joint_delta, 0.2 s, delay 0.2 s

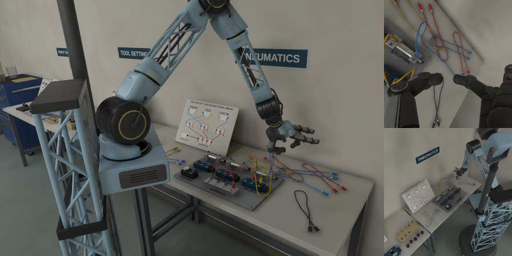R joints -23 43 -16 117 -51 -18 85, 766 143 203, 51 18 -84, 84 -33 43, 21, tips 0 -23 157, 30 124 157, 0 21 160, -30 120 161. Torso joints 662. Camera 58 -880 795, 23 90 -37, 96 -27 -6

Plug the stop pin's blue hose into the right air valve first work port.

R439543433422497632433499t500500500i500499500m500499500r500503497
